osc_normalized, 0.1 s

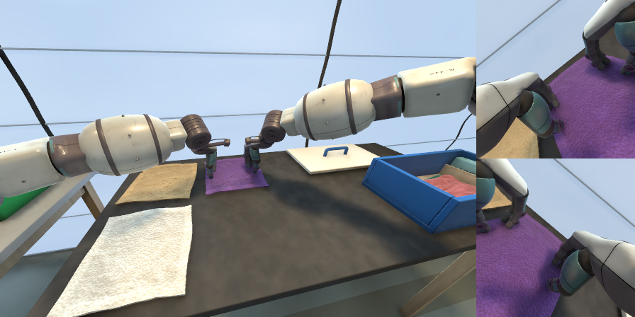R 874 -207 22, 0 -1 -100, 99 17 0, 33, tips 21 31 153, 30 85 154, 6 85 154. L 872 -20 22, 0 0 -100, -99 15 0, 32, tips 21 -32 153, 29 -84 155, 6 -85 154. Base. Head -11 29. Camera 275 -18 406, 86 -17 -48, -20 -98 0

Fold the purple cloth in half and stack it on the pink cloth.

[0.000, 0.000, 0.000, 0.000, 0.000, 0.000, 0.57, 0.000, 0.044, -0.012, 0.000, -0.024, -0.013, 0.006, -0.013, -0.006, 0.001, -0.001, -0.006, 0.000, 0.000, 0.000, 0.64, 0.000, -0.038, -0.013, 0.000, 0.026, -0.006, -0.001, 0.013, -0.006, 0.000, 0.000, 0.000, 0.000, 0.000]
